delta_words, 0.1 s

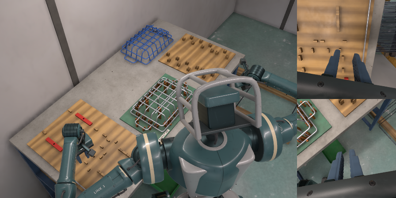R 402 1106 1006, -22 87 45, 90 0 43, 14. L -316 1134 623, 0 100 1, -77 1 -63, 28. Base. Camera 1290, -2 77 64, 100 3 0

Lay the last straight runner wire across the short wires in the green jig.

R right 0 L left 21 down 18 near 43 ccw 8
